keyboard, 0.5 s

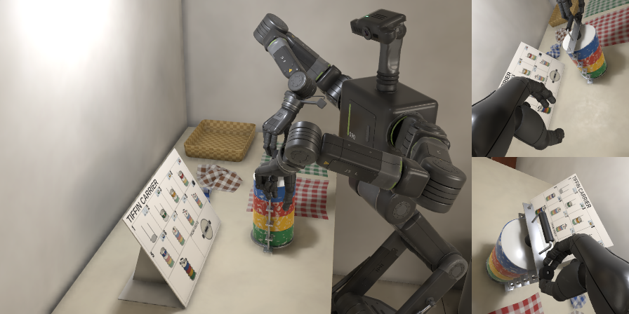R 134 690 1434, 0 100 0, -78 0 -62, 23, tips 15 28 125, 24 66 125, 7 65 125, -10 41 66, -22 39 60. L 103 631 1051, 0 100 0, 48 0 -88, 45, tips 15 -17 124, 24 -76 126, 6 -77 125, -10 -40 66, -22 -39 60. Base. Camera 954, 0 44 90, 100 0 0

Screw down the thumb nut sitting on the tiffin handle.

R> f1 x18 thumb 1 4 -2 index -1 -5 0 middle -1 -4 -1 ring 0 0 -3 little 0 1 -2
